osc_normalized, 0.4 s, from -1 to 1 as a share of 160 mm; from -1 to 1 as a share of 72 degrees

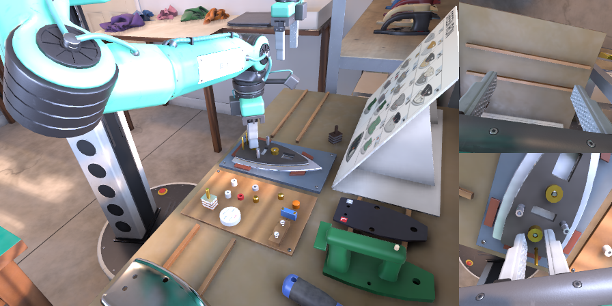R 439 -194 852, 0 -1 -100, 23 -97 1, 22. L 516 44 987, -1 0 -100, 33 94 0, 91. Base. Camera 528 -794 1254, -20 79 -58, 98 17 -11

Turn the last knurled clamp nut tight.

[0.000, 0.001, -0.048, 0.000, 0.002, 0.046, 0.60, 0.000, 0.000, 0.000, 0.000, 0.000, 0.000, -0.66, 0.000, 0.000, 0.000]
